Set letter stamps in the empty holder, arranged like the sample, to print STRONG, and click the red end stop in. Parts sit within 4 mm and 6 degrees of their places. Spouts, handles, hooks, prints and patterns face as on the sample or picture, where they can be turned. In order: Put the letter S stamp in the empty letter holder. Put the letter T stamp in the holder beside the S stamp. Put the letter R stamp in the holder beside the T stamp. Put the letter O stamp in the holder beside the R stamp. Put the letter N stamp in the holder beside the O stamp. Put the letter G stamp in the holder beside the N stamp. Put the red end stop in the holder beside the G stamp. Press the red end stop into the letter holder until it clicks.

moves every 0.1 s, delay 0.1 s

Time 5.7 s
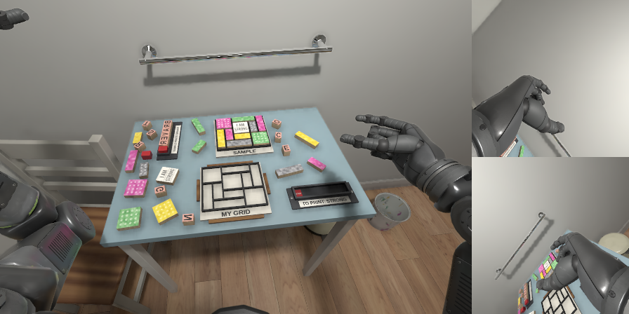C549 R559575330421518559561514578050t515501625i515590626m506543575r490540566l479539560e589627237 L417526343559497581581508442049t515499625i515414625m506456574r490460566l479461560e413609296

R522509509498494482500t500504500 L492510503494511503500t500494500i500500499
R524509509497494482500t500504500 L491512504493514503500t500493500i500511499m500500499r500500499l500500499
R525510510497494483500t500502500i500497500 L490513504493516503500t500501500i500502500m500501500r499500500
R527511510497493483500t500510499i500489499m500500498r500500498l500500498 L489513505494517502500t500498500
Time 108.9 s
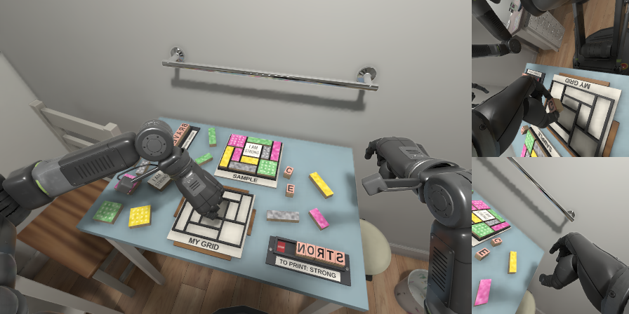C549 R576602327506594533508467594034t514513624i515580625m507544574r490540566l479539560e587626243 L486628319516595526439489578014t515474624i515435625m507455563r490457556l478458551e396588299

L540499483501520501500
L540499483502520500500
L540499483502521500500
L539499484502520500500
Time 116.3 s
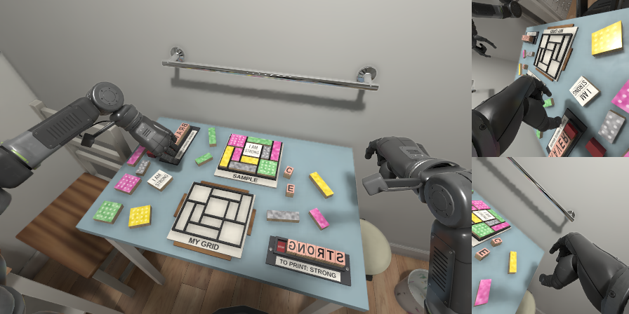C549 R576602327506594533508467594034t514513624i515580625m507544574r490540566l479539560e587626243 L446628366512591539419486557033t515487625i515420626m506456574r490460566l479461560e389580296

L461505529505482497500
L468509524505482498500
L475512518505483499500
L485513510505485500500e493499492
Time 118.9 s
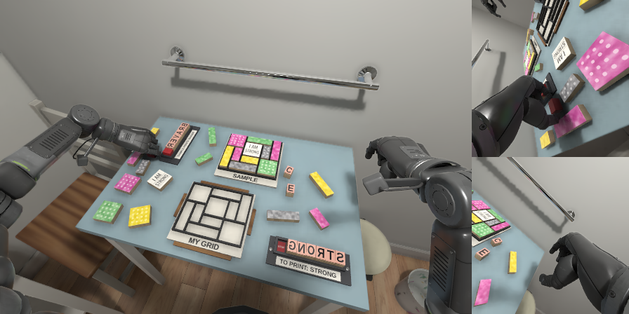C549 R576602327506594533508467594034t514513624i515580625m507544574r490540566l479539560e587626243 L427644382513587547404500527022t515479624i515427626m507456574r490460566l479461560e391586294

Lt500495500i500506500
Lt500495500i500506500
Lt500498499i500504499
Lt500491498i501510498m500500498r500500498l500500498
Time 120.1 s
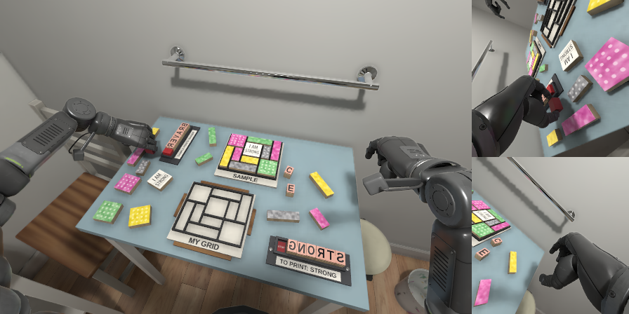C549 R576602327506594533508467594034t514513624i515580625m507544574r490540566l479539560e587626243 L428636382513587547404500527013t515473624i516434626m507456568r490460561l479460555e389583294

L535481471498510504500t502482495m500500497r500499497l500499498e491488494
L541489467497513506500
L542494466497515507500
L542498467497517507500m500499498r499499499l500499498
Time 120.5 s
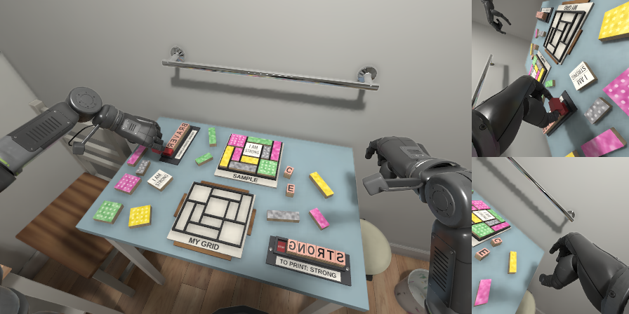C549 R576602327506594533508467594034t514513624i515580625m507544574r490540566l479539560e587626243 L440628372514589543408495539013t515473624i516434626m507456565r491459557l479459552e386579292

L541498467498517507500
L542499467498517507500
L542498467498517507500r500498499
L543499466498518506500
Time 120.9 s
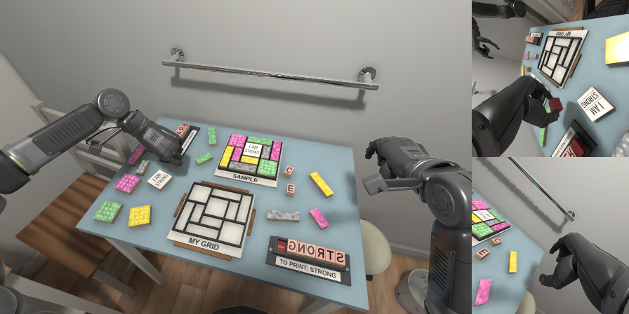C549 R576602327506594533508467594034t514513624i515580625m507544574r490540566l479539560e587626243 L455628359514592538419489557014t515473624i516434626m507455563r490459557l478458551e389581295

L542498467499518505500e518506516
L542499466499518504500e519506516
L542498467500518503500
L542499466500519502500
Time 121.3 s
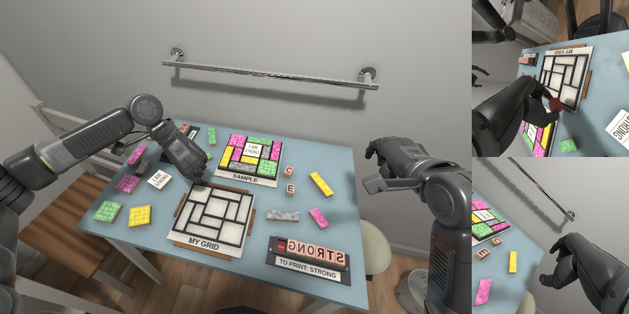C549 R576602327506594533508467594034t514513624i515580625m507544574r490540566l479539560e587626243 L474628344515594532439483578014t515473624i516434626m507455563r490457556l478458551e396583302

L541499467500519501500
L541499467500518500500
L541499466500519498500
L540499466500519497500
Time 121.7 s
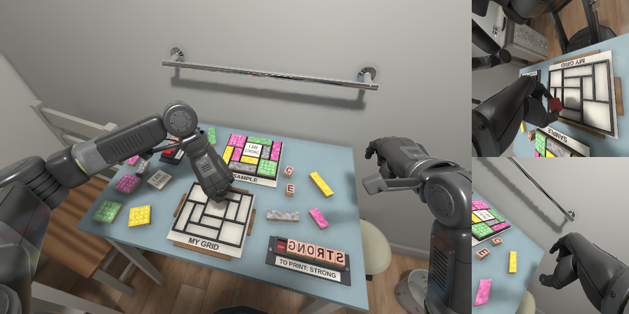C549 R576602327506594533508467594034t514513624i515580625m507544574r490540566l479539560e586626243 L491628330521594527463482591014t515473624i516434626m507455563r490457556l478458551e407588308

L540499466500519496500
L540499467501518495500
L540500467500519495500
L540502467500519494500
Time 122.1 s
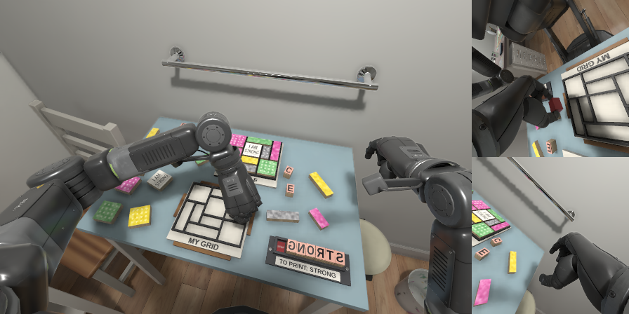C549 R576602327506594533508467594034t514513624i515580625m507544574r490540566l479539560e586626243 L508628316532592521487483598014t515473624i516434626m507455563r490457556l478458551e420593313

L536506470500519493500
L529510475499519492500
L520511483499517493500e519507500
L511511491499513494500t503482495
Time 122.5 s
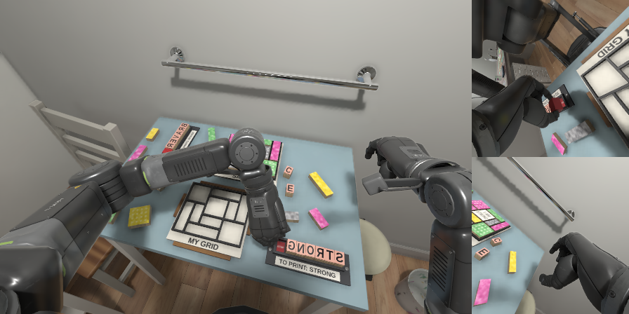C549 R576602327506594533508467594034t514513624i515580625m507544574r490540566l479539560e586626243 L523631304545589510513483598014t515473624i516434626m507455563r490457556l478458551e434598314

L505508496499508496500
L501504498499504498500
hold
hold
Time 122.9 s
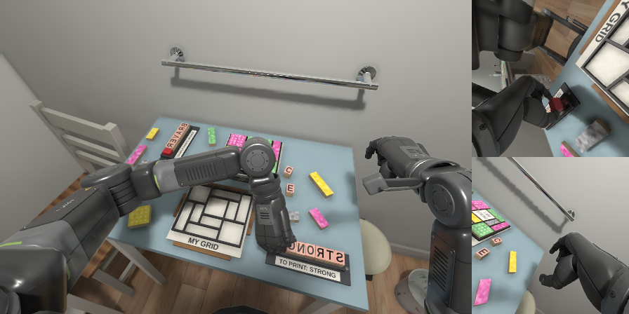C549 R576602327506594533508467594034t514513624i515580625m507544574r490540566l479539560e586626243 L526634301551586502525483595014t516473624i516434626m507455563r490457556l478458551e437600314

hold
hold
L499499500
L499499500501500500500
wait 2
L500505499
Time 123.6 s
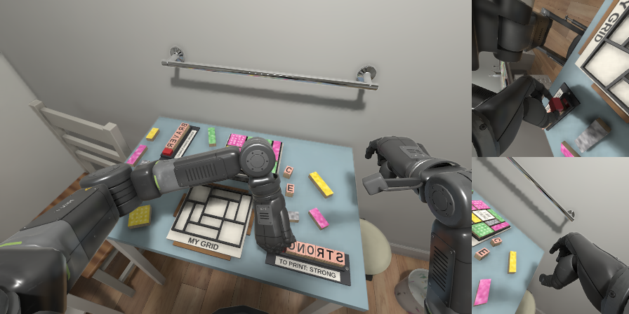C549 R576602327506594533508467594034t514513624i515580625m507544574r490540566l479539560e586626243 L526634301551586502525483595014t516473624i516434626m507455563r490457556l478458551e437600314

L501510499
L501511499
L502509499
L501506499
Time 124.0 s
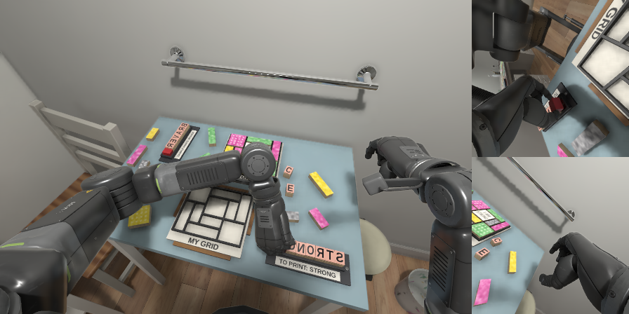C549 R576602327506594533508467594034t514513624i515580625m507544574r490540566l479539560e586626243 L527638301551586502525483595014t516473624i516434626m507455563r490457556l478458551e437601313

L501504499
L500502498499499500500
L499501498496499501500
L499501500492500502500
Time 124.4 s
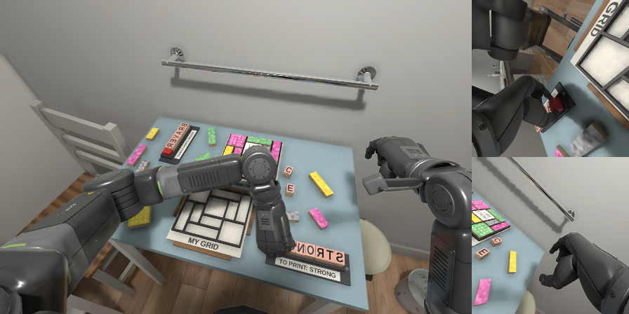C549 R576602327506594533508467594034t514513624i515580625m507544574r490540566l479539560e586626243 L527640300551586502525484596014t516473624i516434626m507455563r490457556l478458551e438602312

L500502503488500503500
L500503503489500503500
L500503502493500502500
L500502501
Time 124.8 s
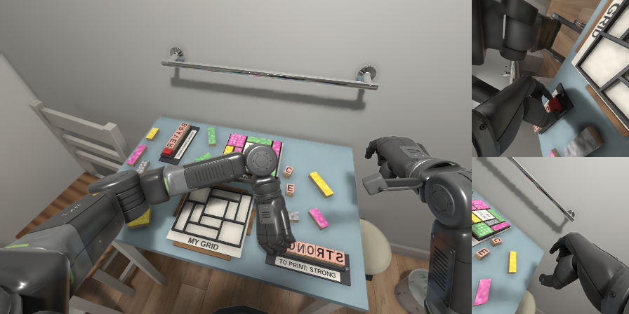C549 R576602327506594533508467594034t514513624i515580625m507544574r490540566l479539560e586626243 L527641301547587489525499597014t516473624i516434626m507455563r490457556l478458551e440603312

L499501500499500500500
hold
hold
Lt501486496i501513496
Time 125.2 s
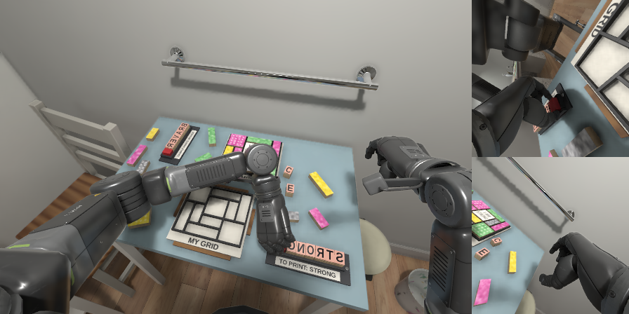C549 R576602327506594533508467594034t514513624i515580625m507544574r490540566l479539560e586626243 L527641301547587487525500597014t516473624i516434625m507455563r490457556l478458551e441603312

L499501500t500495499i500504499
Lt500501500i500499500
Lt500501500i501499500
Lt500502500i501498500
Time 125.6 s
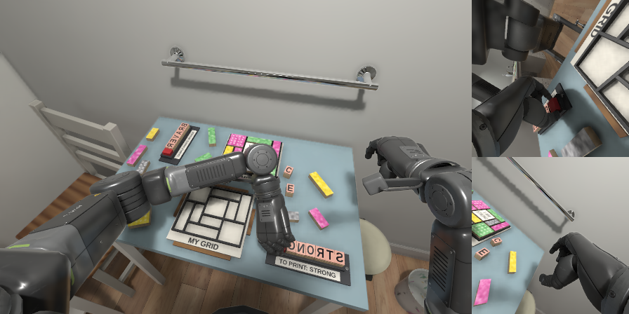C549 R576602327506594533508467594034t514513624i515580625m507544574r490540566l479539560e586626243 L527642301547587487525501597016t516475624i515432626m507455563r490457556l478458551e441603312

L500499499t501502500i501498500
L500498499t500506500i500495500m500500502r500501501l500501501
L500496499t500507500i500494500m500501505r500501502
L500492499t499504500i499496500m500500506r500502506l500501504
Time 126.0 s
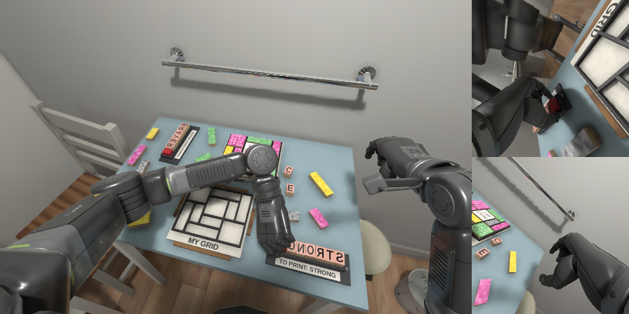C549 R576602327506594533508467594034t514513624i515580625m507544574r490540566l479539560e586626243 L527642301547587488525500597021t516478624i516429626m507455564r490457556l478459551e441603312

L500488499500500501500m499500506r500501504l501503505
L500486498502500505500t499499500m499500506r500501507l501502506
L500487495503501510500m500501505
L499491489504501513500r500501504l500499503
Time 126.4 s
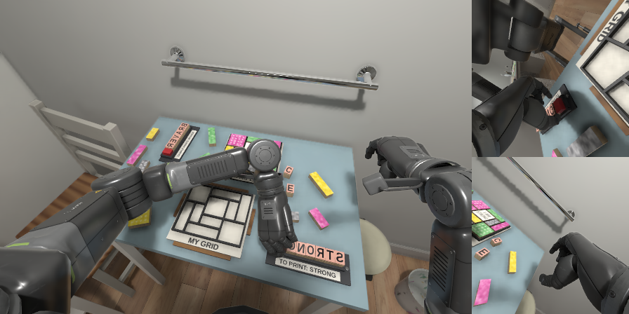C549 R576602327506594533508467594034t514513624i515580625m507544574r490540566l479539560e586626243 L527637301543590489525500597025t515481624i515426626m506456572r490459563l479461557e442602313

L498497484503501512500r500500502l500500502
L497501484502500508500
L497504488
L498506493
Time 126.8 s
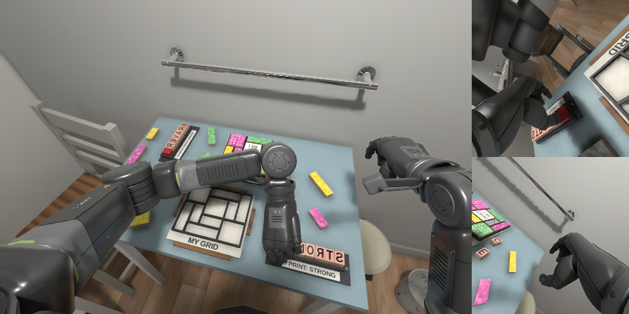C549 R576602327506594533508467594034t514513624i515580625m507544574r490540566l479539560e586626243 L526637296530595492526500597024t515480624i515426626m507457574r490459566l479461559e447599315

L499508497
L499509500
L499511500t501500500
L499513499
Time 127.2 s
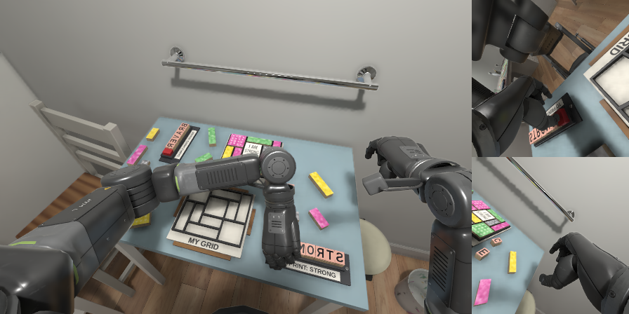C549 R576602327506594533508467594034t514513624i515580625m507544574r490540566l479539560e586626244 L526639295530595493526499597024t512480624i515426626m507457574r490459566l479461559e447600314

L500515499t505501501
L501516499t506501501
L501516499t508501502
L502516499t510501502
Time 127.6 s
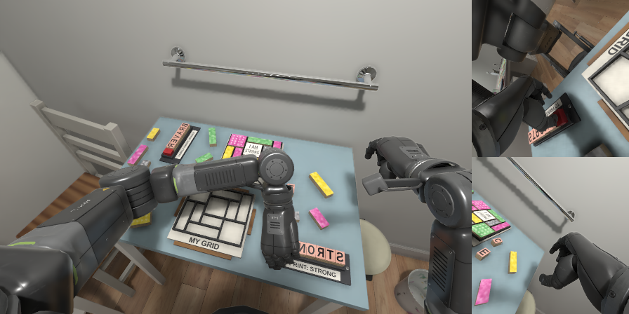C549 R576602328506594533508467594034t514513624i515580625m507544574r490540566l479539560e587626244 L526640296532595495525497597023t509480623i515426626m507457574r490459566l479461559e446601314

L502515499t511501502
L502509499t512501503
L502502499t513501503
L501497500t513501502
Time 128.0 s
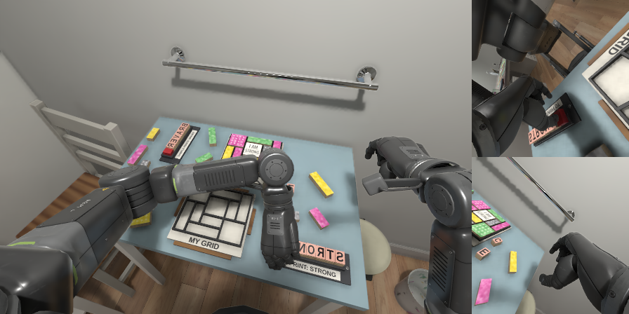C549 R576602327506594533508467594034t514513624i515580625m507544574r490540566l479539560e586626244 L526639295532595495525497597024t512480624i515426626m507457574r490459566l479461559e446601314

L501494501e504494503
L501494507t508501500
L502496512t502500500
L503500515t494500499
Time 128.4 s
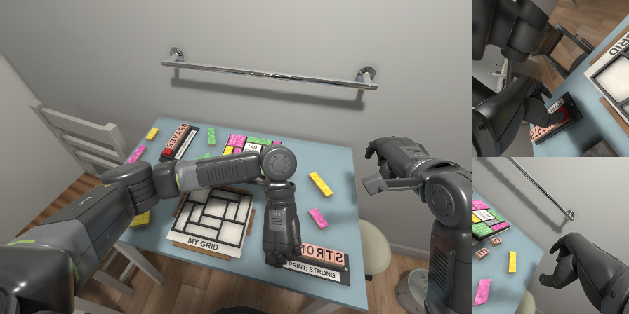C549 R576602327506594533508467594034t514513624i515580625m507544574r490540566l479539560e586626243 L526638296530595493526499597025t523481626i515426626m507457574r490459566l479461559e447599315

L504502515t492500499
L502506509t493500499
L500508503
L499509499
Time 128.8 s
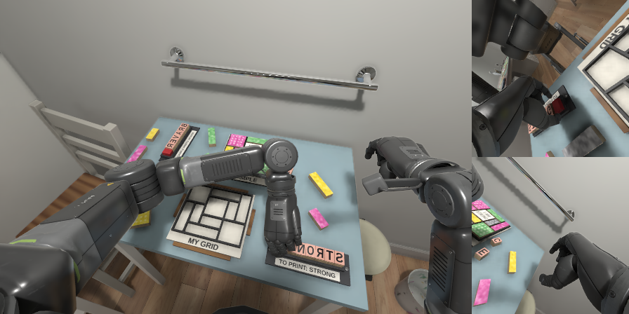C549 R576602327506594533508467594034t514513624i515580625m507544574r490540566l479539560e586626243 L527639301530595492526500597024t516481625i515426626m507457574r490459566l479461559e449598315

L500507499
hold
hold
hold
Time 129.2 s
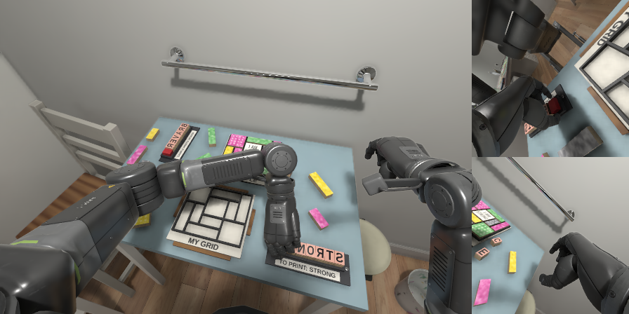C549 R576602327506594533508467594034t514513624i515580625m507544574r490540566l479539560e586626243 L528642301530595492526500597024t515481625i515426626m507457574r490459566l479461559e449599315

Lt500495500i500506500
hold
Lt500495500i500506500
Lt500495500i500506500
Lt500495500i500505500
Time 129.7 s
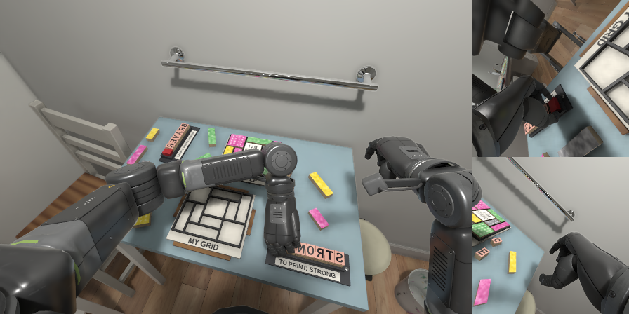C549 R576602327506594533508467594034t514513624i515580625m507544574r490540566l479539560e586626243 L528642301530595492526500597017t515476625i515431626m507457574r490459566l479461559e449599315

Lt500498500i500501500
Lt500494498i501508498
Lt501488497i502514496m500500497r500500497l501499498
Lt501483495i503519494
Lm500500497l501499497
Lt501483495i503519494m500500497r500500497l501500497
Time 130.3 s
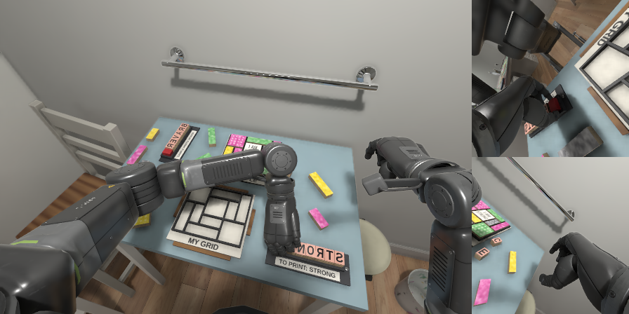C549 R576602327506594533508467594034t514513624i515580625m507544574r490540566l479539560e586626243 L528642301530595492526500597013t515473624i515433626m507456571r490459564l479461558e449599315

L499498500m500500497
L499497500m500500497r500500497l500500498
Lm500500497r500500497l500500498
hold
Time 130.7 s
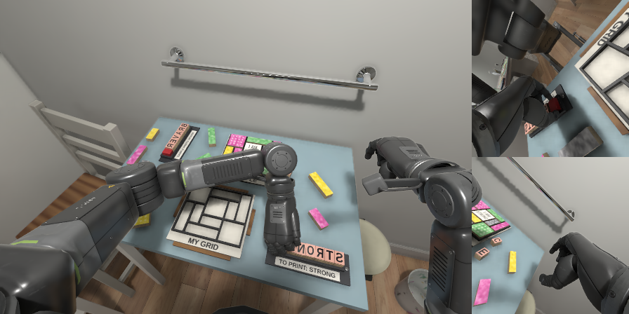C549 R576602327506594533508467594034t514513624i515580625m507544574r490540566l479539560e586626243 L527642301530595492526500597013t515473624i515433626m507456568r490460560l479460555e449599315

Lm500500497r500499497l500499498
hold
L499498500t500491498i501510498m500500499r500500499l500500499
Lt500501500i500501500m500500502r500501501l500501501
L499499500i500499500m500500502
Lt500502500i500498500r500500501
Lt500502500i500498500
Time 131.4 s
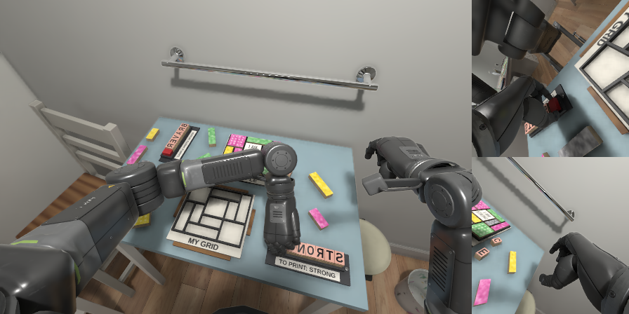C549 R576602327506594533508467594034t514513624i515580625m507544574r490540566l479539560e586626243 L527642302530595492526500597016t515474624i515431626m507456566r491460559l479461553e449599315

L500499499t500503500i500498500
L500498499t500508500i500493499m500500503r500500502l500500502
L500497499t500513500i500488499m500500505r499500504l501501502
L499494499t500517500i500484499m499500506l501501503
L499489499t500516500i500484500
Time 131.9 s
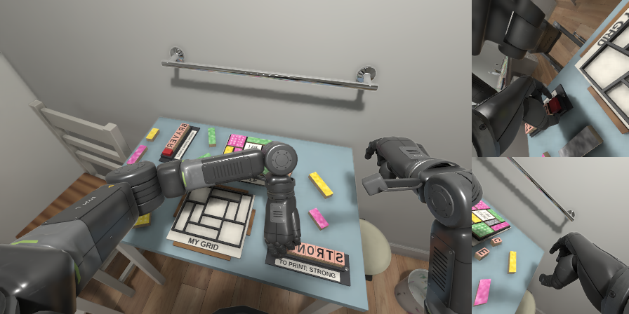C549 R576602327506594533508467594034t514513624i515580625m507544574r490540566l479539560e586626243 L528641302530595492526500597026t515482624i515424625m507457569r491460561l479461555e449599315

L498483498t500511500m500500503r500500502l500500502
L496478497r500500502l500500502
L493476494501498500500m500500501r500500502
L490476490504494501500r500500502
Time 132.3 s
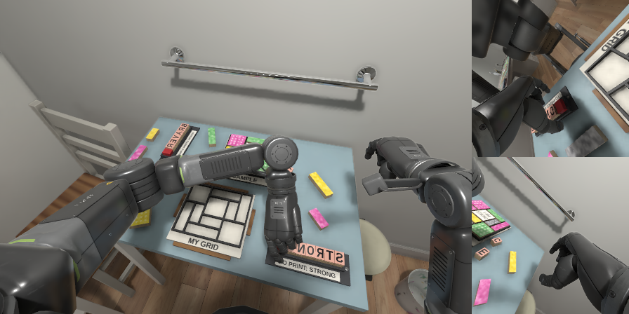C549 R576602327506594533508467594034t514513624i515580625m507544574r490540566l479539560e586626243 L527635301530595492526500597050t515498624i515408625m506457574r490460564l479462558e448597316

L487478486506489502500l500499501
L485481484506484502500
L483483484505482501500
L482485483502482501500
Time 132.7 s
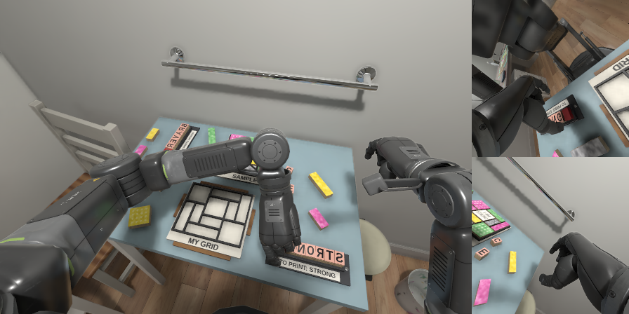C549 R576602327506594533508467594034t514513624i515580625m507544574r490540566l479539560e586626243 L522627297528596503512493599051t515498624i515408625m506457574r490460566l479461559e442595317

L482487483500484500500
L481489483498484500500e473498495
L481489483498484500500
L481489483498484500500
